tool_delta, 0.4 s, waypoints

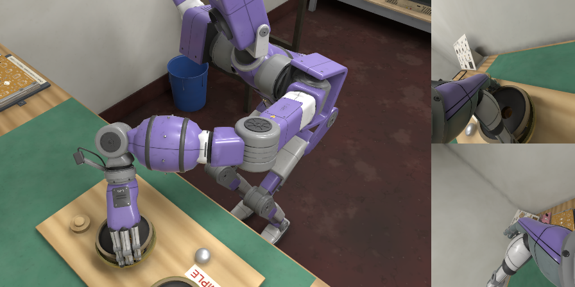R -303 389 906, -34 8 -94, -94 4 34, 96, tips 15 -12 123, 21 106 124, 4 106 125, -13 107 122. L -203 779 472, -1 100 -2, -19 1 98, 96, tips 15 18 119, 21 -112 121, 4 -109 123, -13 -105 121. Base. Camera 863, 0 72 70, 100 0 0

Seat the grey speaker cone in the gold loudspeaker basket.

R500500501 L500499502499500500500t499503498i500496497m500496498r500496499 B500500500
